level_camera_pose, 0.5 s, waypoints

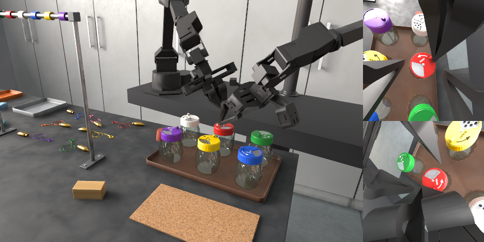R 117 238 654, 46 82 -34, -88 39 -26, 0. L 128 252 623, -42 82 38, 68 1 74, 66. Camera 363, 1 39 92, 100 -2 0
R529560413546582466412539474000 L532563406458582538568501574066

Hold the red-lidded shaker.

R529560414546582466411540476000 L531565406
